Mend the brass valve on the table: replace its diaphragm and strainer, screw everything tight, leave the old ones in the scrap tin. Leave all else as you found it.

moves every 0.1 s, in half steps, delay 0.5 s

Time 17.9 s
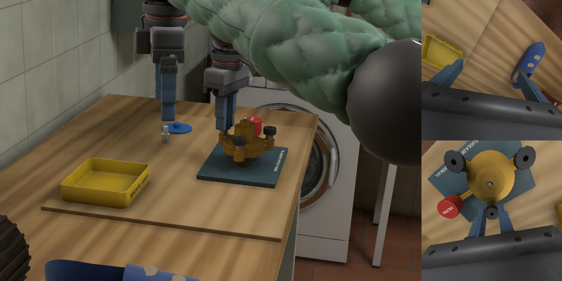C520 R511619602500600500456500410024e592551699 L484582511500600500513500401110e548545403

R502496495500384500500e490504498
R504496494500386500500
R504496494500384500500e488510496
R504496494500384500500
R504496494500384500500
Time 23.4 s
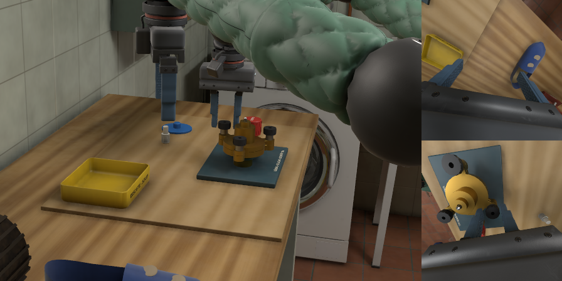C520 R511618602500600500400500503027e592548698 L484582511500600500513500401110e548545404

R506498498500384500500e490504496
R506498498500386500500
R506498498500384500500e488512496
R505498496500386500500
R505498496500386500500
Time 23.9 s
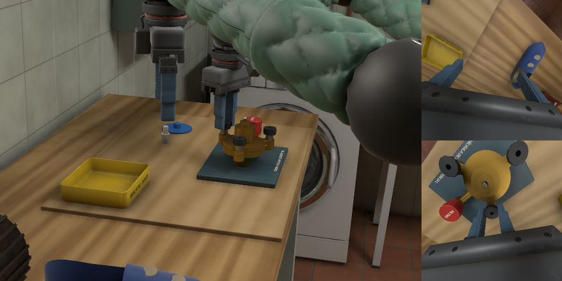C520 R511618602500600500446500416025e592551699 L484582511500600500513500401110e548545403

R505498496500386500500e487506495
R505498496500384500500
R505498496500386500500
R505498496500386500500e487506495
R505498496500386500500
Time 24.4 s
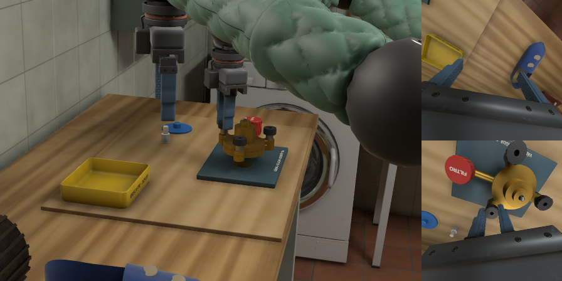C520 R511618602500600500542500409025e592553699 L484582511500600500513500401110e548545403

R505498496500384500500
R505498496500386500500e490502496
R505498496500384500500
R505498496500386500500e488510496
R507498495500384500500
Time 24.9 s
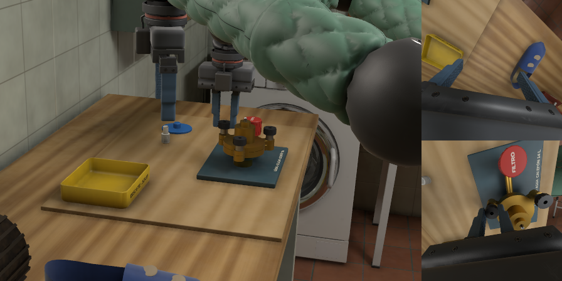C520 R511618602500600500599500489025e592554700 L484582511500600500513500401110e548545403

R507498497500386500500
R507498497500384500500e490508496
R507498497500386500500
R507498497500386500510
R506498498500444500500
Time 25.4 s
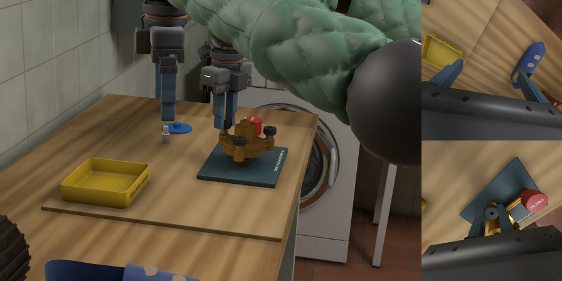C520 R511618602500600500562500578025e591555700 L484582511500600500513500401110e548545403

R506498498499530498500e489498494
R503496497500592500500
R501496497500612500500e489496494
R501496497500616500500
R502498499500616500500e492498497
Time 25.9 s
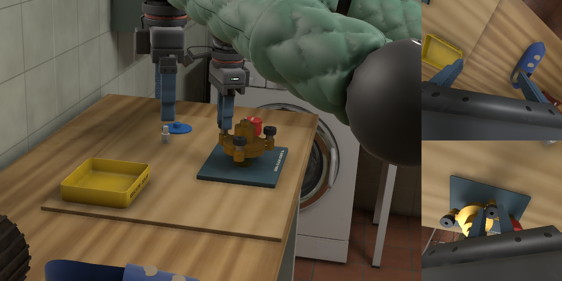C520 R511618602500600500468500595033e591557700 L484582511500600500513500401110e549545403

R504496498500616500500
R504496498500616500500
R502496499500614500500e491492493
R502496499500614500500
R504496498500614500500e488496492
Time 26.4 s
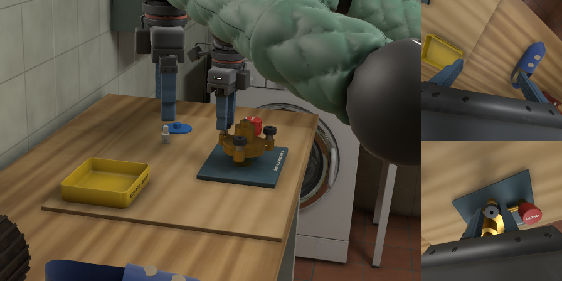C520 R511618602500600500547500588035e591556700 L484582511500600500513500401110e548545404

R503496497500616500500
R503498497500614500500e489494494
R502496499500614500500
R502496499500614500500
R502496499500614500500e491492493
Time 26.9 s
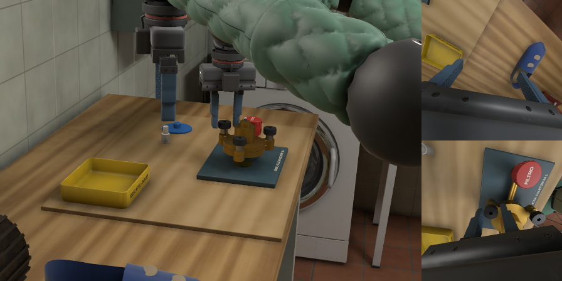C520 R511618602500600500600500506035e592555700 L484582511500600500513500401110e548545403

R503496497500616500500
R504498498500618500500e488498492
R501496497500614500500
R502496499500616500500
R502494499500612500500e491490493
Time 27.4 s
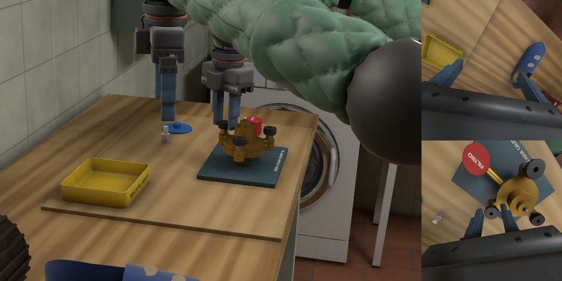C520 R511618602500600500558500419035e592553699 L484582511500600500513500401110e548545403

R504496498500614500500
R504498498500614500500e491494493
R504498498500616500500
R502496499500616500500e491492493
R501496497500616500500
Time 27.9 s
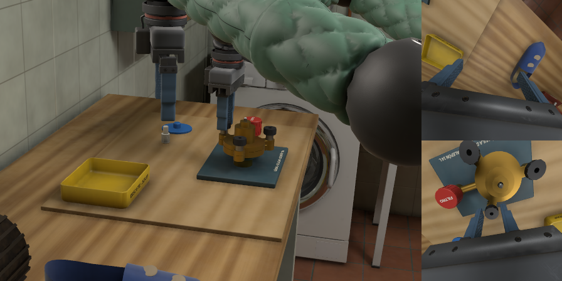C520 R511618602500600500460500408035e592551699 L484582511500600500513500401110e548545404

R503496497500588500483
R504496498500506500500e489500494
R504496498500430500500e488508496
R506496498500392500500
R506496498500384500500e487506495
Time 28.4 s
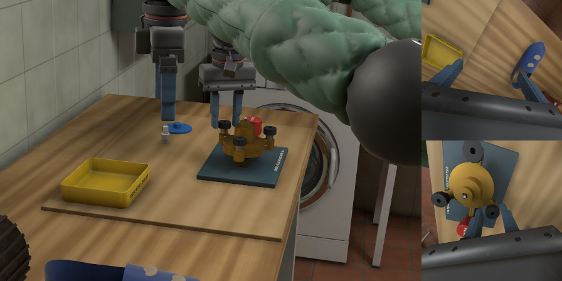C520 R511618602500600500401500486035e592549699 L484582511500600500513500401110e548545404

R504496498500382500500
R504496498500382500490
R504496498500382500500e487508495
R504496498500382500500
R504496498500384500500
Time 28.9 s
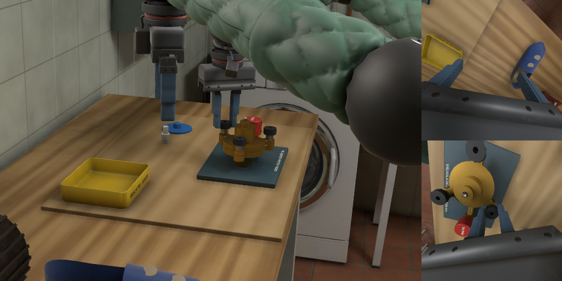C520 R511618602500600500408500461025e592549699 L484582511500600500513500401110e548545403

R503496497500386500500e488506496
R503496497500386500500
R503496497500386500500
R503496497500384500500e490506498
R505496496500384500500
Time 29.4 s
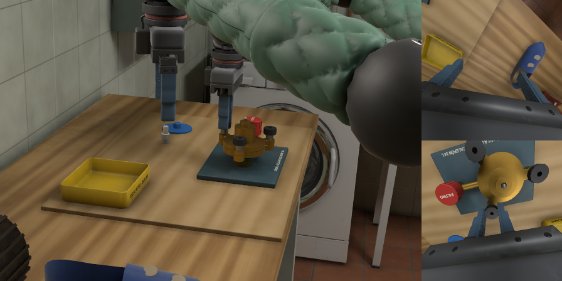C520 R511618602500600500487500401025e592552699 L484582511500600500513500401110e548545403

R505496496500384500500e487510495
R505496496500384500500
R505496496500386500500
R505496496500384500500e490506496
R505496496500384500500
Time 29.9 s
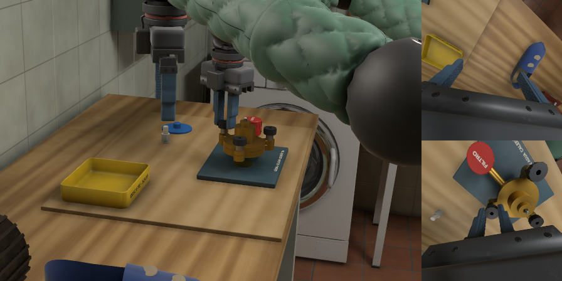C520 R511618602500600500577500436025e592553699 L484582511500600500513500401110e548545403

R505496496500384500500
R507496495500386500500e490506498
R507494495500386500500e487508495
R507494495499386498500e487506495
R507492495499388498500e490504496
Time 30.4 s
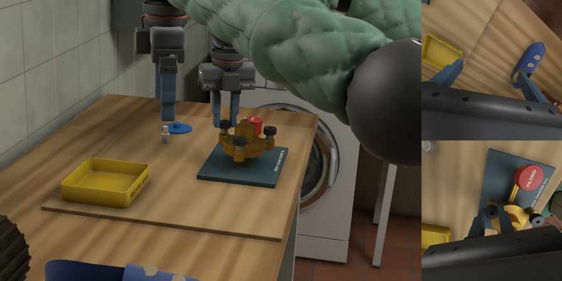C520 R511618602500600500594500533025e591555700 L484582511500600500513500401110e548545403

R507492495499384498500e490502496
R507490497500388500500e492502497
R506492498500420500500e490504496
R506496498499464498500e490502496
hold
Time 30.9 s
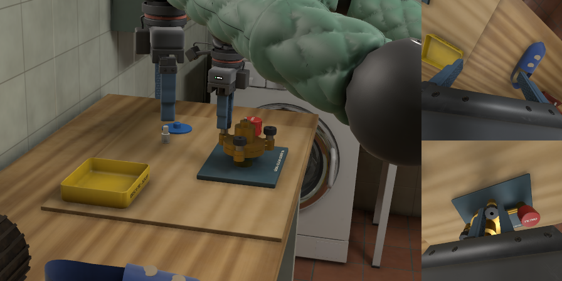C520 R511618602499600500522500598025e591556700 L484582511500600500513500401110e548545403

hold
R506482498500522500500e491478489
R505466496500550500500e496466491
R502458490500582500500e487466484
R498466484500602500500
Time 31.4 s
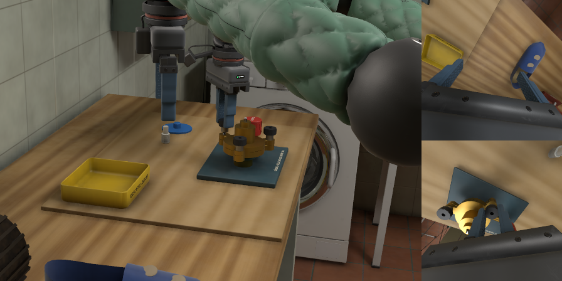C520 R511617602499600500457500590025e591557700 L484582511500600500513500401110e549545403

R492480471499610498500
R488490460500610500500e458462468
R484496446500608500500e448460459
R484498435500606500500e440456449
R483498427500606500500e437450442
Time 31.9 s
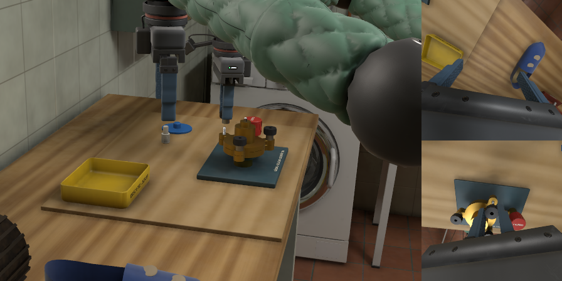C520 R511611601499600500498500600025e592552699 L484582511500600500513500401110e548545403

R480502426500604500500e434452436
R479510424500604500500e436444429
R480532426500604500500e436434419
R481550430500606500500e434440415
R483562440501608502500e435464421
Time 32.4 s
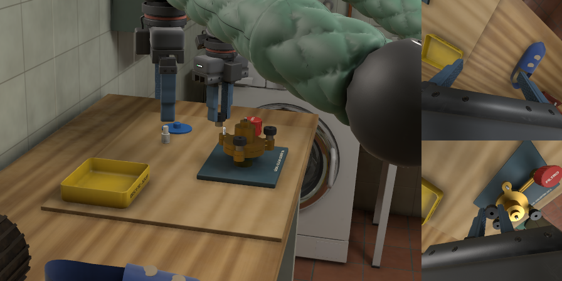C520 R507610589500600500581500559025e583542691 L484582511500600500513500401110e548545404

R487568447499610503500
R490564461498596501500
R496554474498576501500
R498542486500548500500
R501528493500522500515
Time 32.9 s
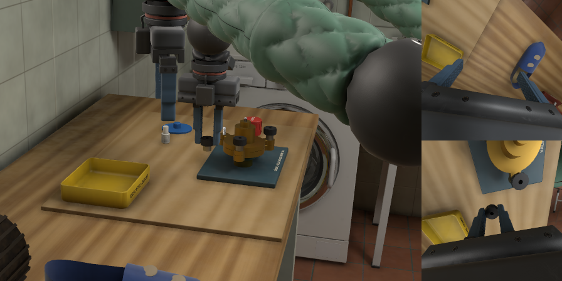C520 R501619570501600500595500470025e568526673 L484582511500600500513500401110e548545404

R501512497500506500500
hold
hold
hold
hold
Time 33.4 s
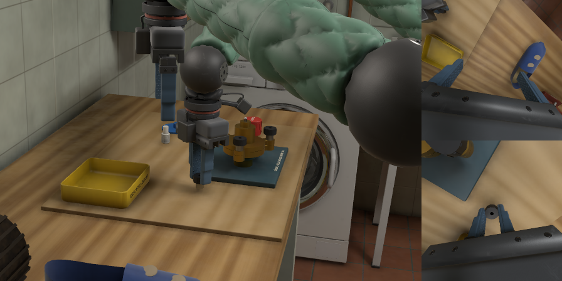C520 R499634563500600500556500417025e558522661 L484582511500600500513500401110e548544404

R504480498
R504460500500506500500
R512432508501532502500e521482509
R526414520501562502500
R549402540500590500500
R570404559500608500500
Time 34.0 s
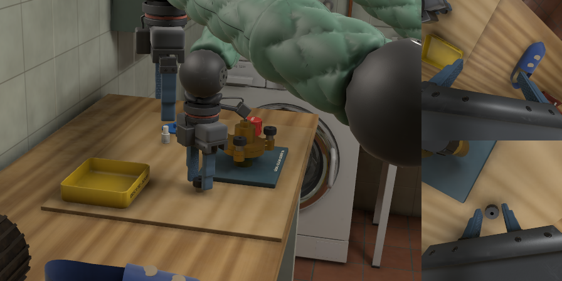C520 R498635563500600500555500417040e557523660 L484582511500600500513500401110e548545404

R584420576500614500500
R588438580499612498500e603486565
R590462581501612497500e599502567
R590484580501610497500
R579504571502612499500
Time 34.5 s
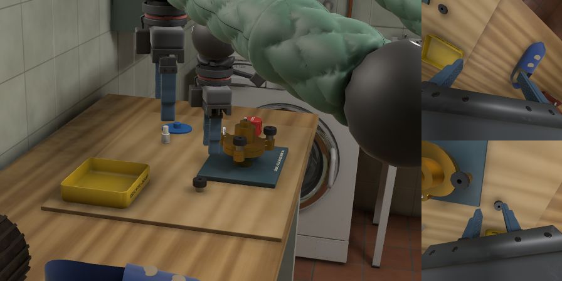C520 R505616569500600500508500400040e569515666 L484582511500600500513500401110e548545404

R565514557502618499500
R546520537502606499500e537490511
R525520518502584499500
R509514505500552500500
hold
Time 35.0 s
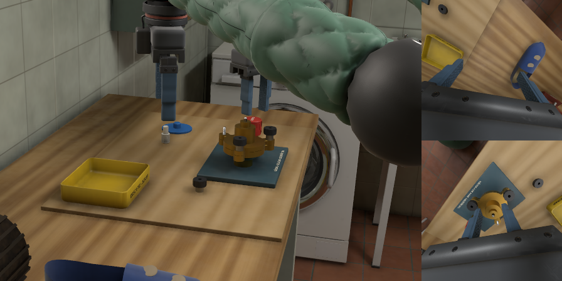C520 R527605589500600499421499439040e598512684 L484582511500600500513500401110e548545404

hold
hold
R504500498500502500500
R502522499502514499500
R500544500502522499500
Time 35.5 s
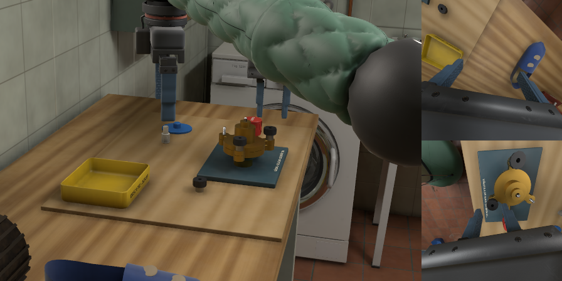C520 R535610596500600500400500507040e610510688 L484582511500600500513500401110e548545404

R502544499500518500500
R502528499
R504512500
hold
hold
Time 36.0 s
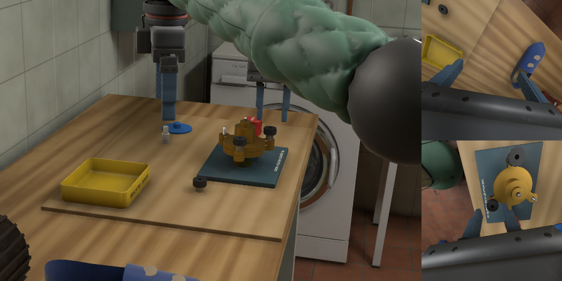C520 R535613597500600500401500514040e609509687 L484582511500600500513500401110e548545404

R501496497500500500460
hold
hold
hold
hold
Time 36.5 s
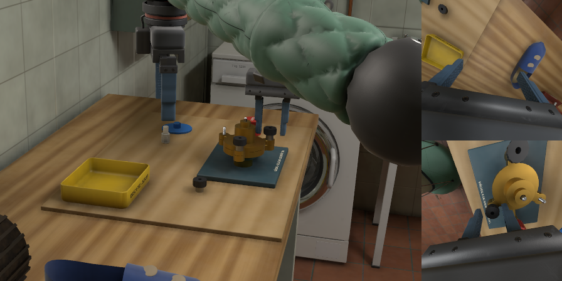C520 R535619597500600500402500519040e606509686 L484582511500600500513500401110e548545404

hold
hold
hold
R504496498500454500500
R504496498500406500500
R504496498500380500500
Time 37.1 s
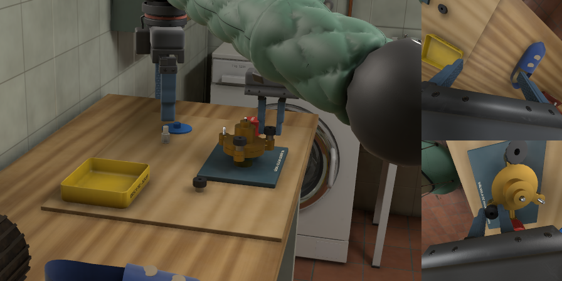C520 R534619597500600500402500519025e606509686 L484582511500600500513500401110e548545404

R504496498500380500500
R504496498500380500500e482552520
R504496498500380500500
R504496498500378500500
R504496498500380500500
R504496498500380500500
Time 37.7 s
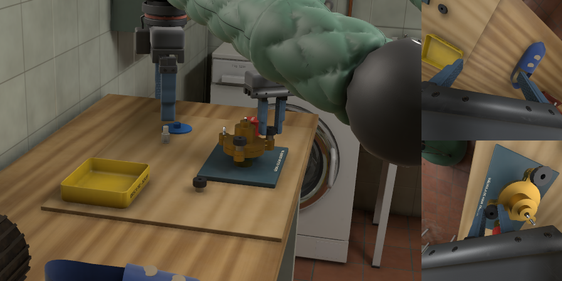C520 R534619597500600500410500457025e605516690 L484582511500600500513500401110e548545404

R504496498500384500500e485532511
R504494498500384500500
R504494498500384500500
R504494498500384500500
R504494498500384500500e486524504
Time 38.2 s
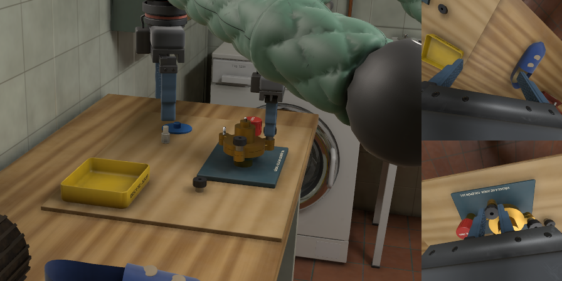C520 R534619597500600500494500400025e604527695 L484582511500600500513500401110e548545404

R504494498500386500500
R504494498500384500500
R504494498500386500500e487518499
R504494498500384500500
R504494498500384500500
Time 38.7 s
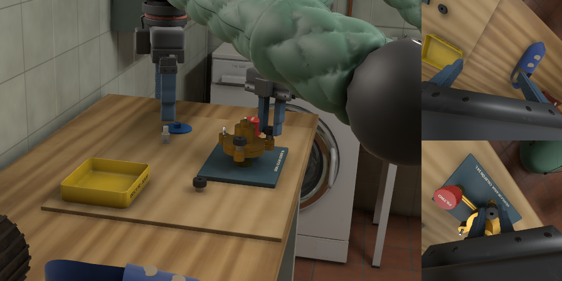C520 R534619597500600500582500443025e604534698 L484582511500600500513500401110e548545404

R506494498500384500500
R506494498500386500500e488510498
R506494498500386500500
R506494498500384500500e488510498
R506494498500386500500
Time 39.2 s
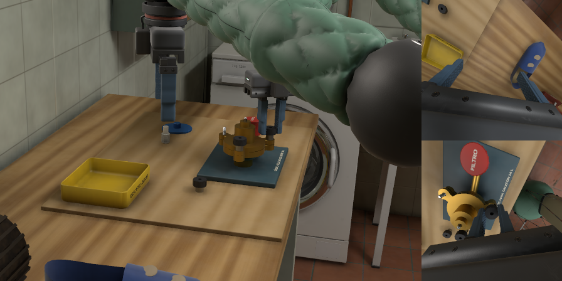C520 R534619597500600500592500540025e603541700 L484582511500600500513500401110e548545403

R506494498500384500500e488510498
R506494498500400500510
R506494498500478500509
R506494498500560500500e491490493
R504494498500606500500
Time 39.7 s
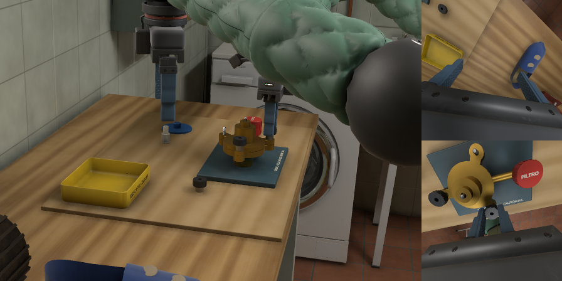C520 R534619597500600500514500599025e603544701 L484582511500600500513500401110e548545403

R502496499500614500500e492484490
R499498498500616500500
R501498497502616499500e490482491
R502496499502614499500
R504496498500612500500
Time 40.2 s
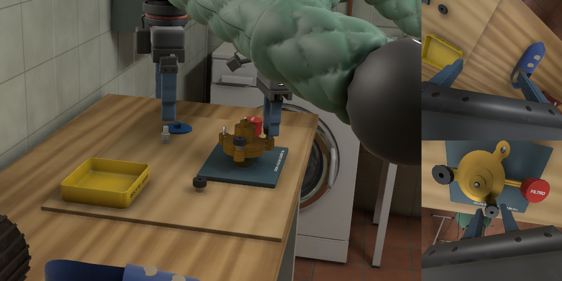C520 R535619597500600500483500598035e602545702 L484582511500600500513500401110e548545403

R504496498500616500500
R504496498500614500500e492480490
R502496499500614500500
R502496499500612500500
R502496499500612500500e492476486
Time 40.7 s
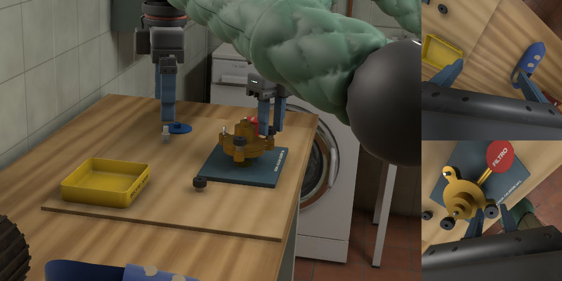C520 R535619597500600500581500558034e602542701 L484582511500600500513500401110e548545404

R504496498500614500500
R504496498500616500500e491478484
R504496498502614499500
R501498497502614499500
R501496497500616500500e491470484
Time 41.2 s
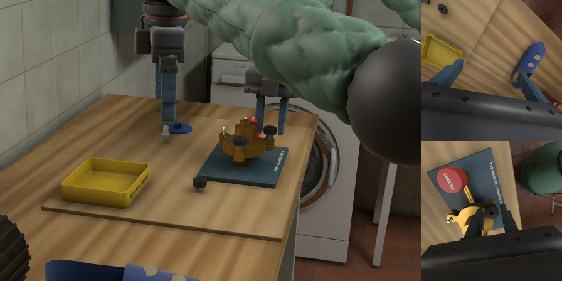C520 R535619597500600500592500462034e603537699 L484582511500600500513500401110e548545404

R502496499500618500500
R504498500500618500500
R504496498501622502500e493462477
R503496497501622502500
R502496499500620500500
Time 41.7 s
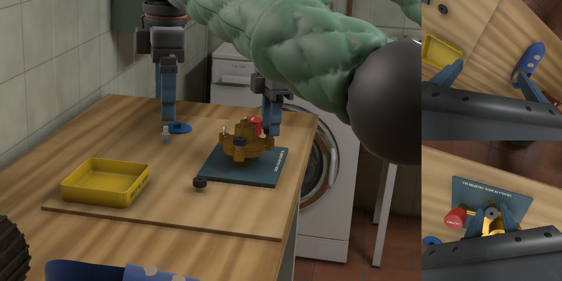C520 R534619597500600500516500401034e604530697 L484582511500600500513500401110e548545404

R502496499500620500500
R502496499500620500500
R504496498500604500484e491458469
R504496498500524500500
R504496498500440500500
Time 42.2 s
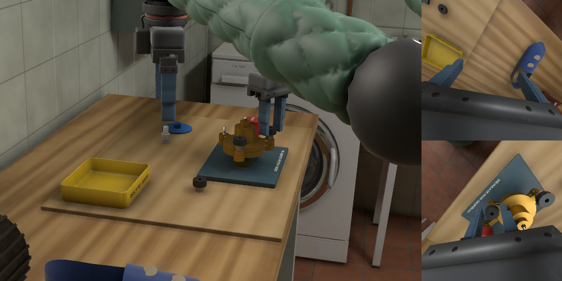C520 R535619597500600500421500438034e605522693 L484582511500600500513500401110e548545404

R502498499500390500500
R504498498500378500500
R504498498500378500500
R504498498500378500500e482550520
R504498498500378500490
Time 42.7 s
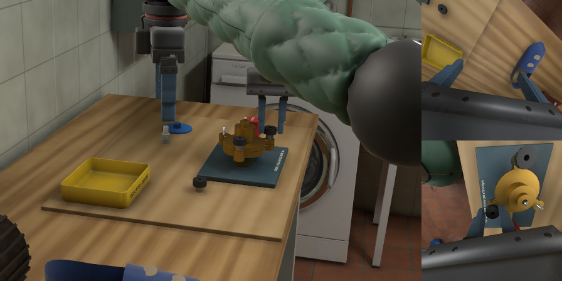C520 R534619597500600500400500498025e606512688 L484582511500600500513500401110e548545404

R504498498500380500500
R504498498500382500500
R504498498500382500500e483534507
R504498498500382500500
R504498498499384498500
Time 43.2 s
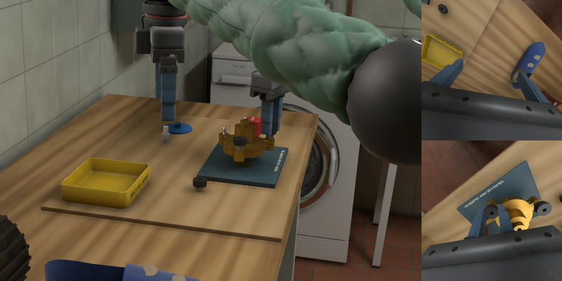C520 R535619597500600500453500412025e605524694 L484582511500600500513500401110e548545404

R504498498499386498500
R503498497500384500500e486522504
R503498497500386500500
R503498497500386500500
R503498497500384500500e486518502
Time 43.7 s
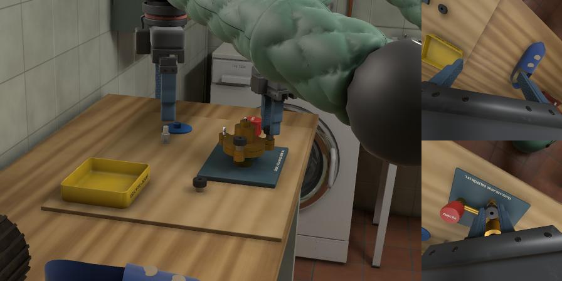C520 R535618597500600500553500415025e604533698 L484582511500600500513500401110e548545404

R504498498500386500500
R506498498500386500500
R506498498500384500500
R506498498499386498500e487514499
R506498498499386498500
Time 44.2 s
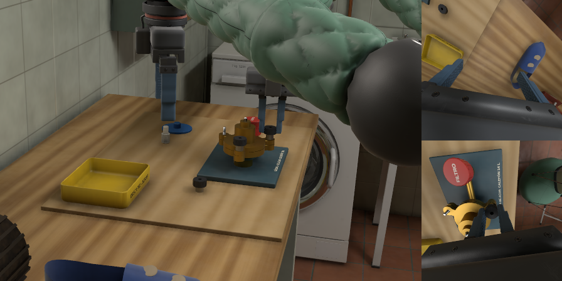C520 R534618597500600500600500501025e603538700 L484582511500600500513500401110e548545404

R506498498500386500500
R506498498500386500500e488510496
R506498498500386500500
R506498498499394498500
R506498498501430497500
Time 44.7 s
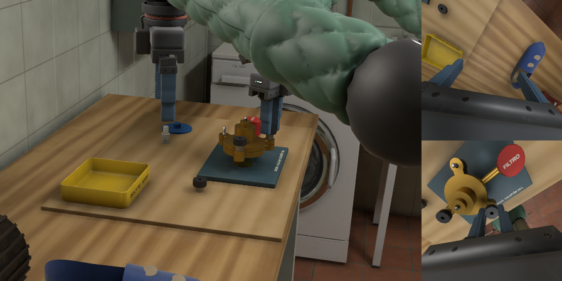C520 R534618597500600500552500585025e603543701 L484582511500600500513500401110e548545403

R506498498500472500500
hold
hold
R502496499500500500500
hold
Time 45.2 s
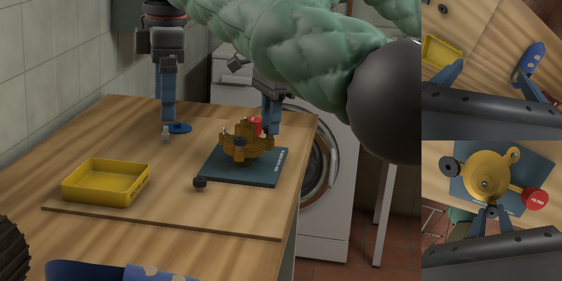C520 R534618597500600500459500591025e602546702 L484582511500600500513500401110e548545403

hold
hold
R502498499500500500500
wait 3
R502498499500508500510
R504498498500542500500
R504498498502578499500
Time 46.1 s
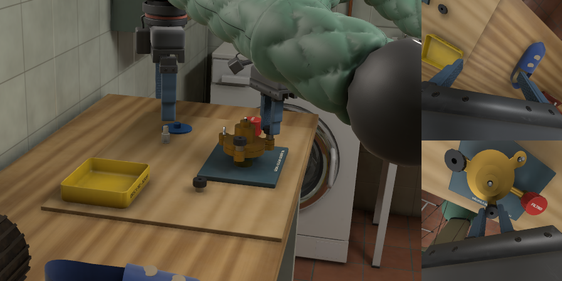C520 R534618597499600500453500588025e602546702 L484582511500600500513500401110e548545404

R506496498502600499500e490482491
R503494497500610500500
R503496497500614500500
R502496499500616500500e492482490
R504496498500616500500
R504498498500614500500
